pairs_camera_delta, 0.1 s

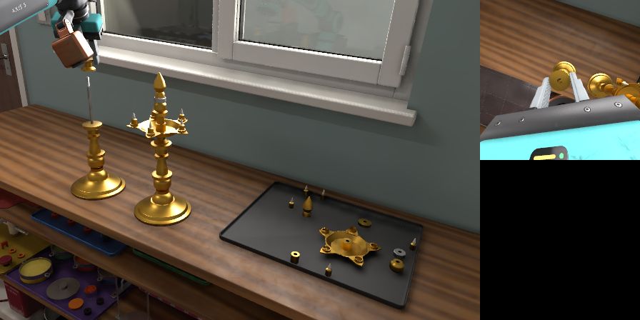R -408 -269 1063, -6 66 75, 100 2 6, 37. Base. Camera 622, 6 -90 -42

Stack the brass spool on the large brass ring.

position x=-7 y=+11 z=+6 rotation rx=+0.1 ry=-0.3 rz=+0.2 grip=-10 | base forward=+0 left=+0 turn_left=+0.0
